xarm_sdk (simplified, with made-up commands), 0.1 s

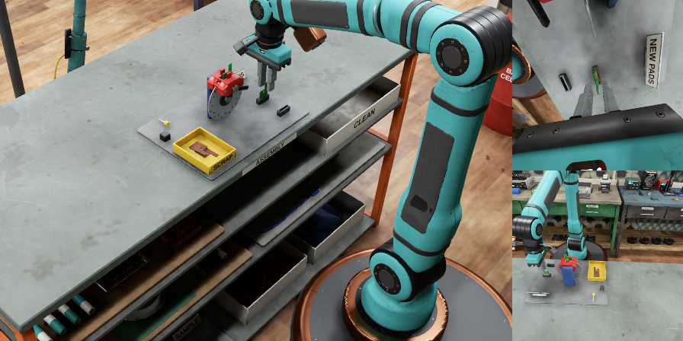R 583 -44 58, 0 0 -100, 100 5 0, 19. Camera -399 1029 1071, 51 -54 -67, -70 -71 4
arm.set_servo_cartesian([583.3, -43.9, 58.3, 179.9, 0.0, 92.9])
arm.set_gripper_position(144)

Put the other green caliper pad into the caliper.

arm.set_servo_cartesian([583.3, -43.5, 58.3, 179.9, 0.0, 92.9])
arm.set_gripper_position(0)
